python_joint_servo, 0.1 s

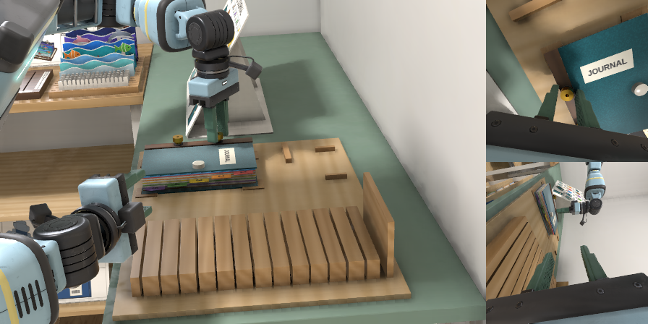R joints 16 69 -20 144 130 -13 1, 335 -125 144, 36 93 -8, -8 12 99, 45. L joints 109 64 -84 116 82 -87 -162, 457 316 65, 0 0 -100, -56 -83 0, 28. Torso joints 328. Base. Camera 446 -1199 628, 4 92 -38, 100 -6 -5
right.servo_j([0.285, 1.198, -0.350, 2.509, 2.273, -0.227, 0.009])
right.gripper.move(0.045)
left.servo_j([1.904, 1.125, -1.473, 2.030, 1.432, -1.511, -2.830])
left.gripper.move(0.028)
torso.move(0.328)
base.move(0.000, 0.000, 0.000)

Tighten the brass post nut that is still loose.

right.servo_j([0.287, 1.199, -0.350, 2.510, 2.273, -0.226, 0.010])
left.servo_j([1.914, 1.125, -1.484, 2.031, 1.432, -1.508, -2.368])
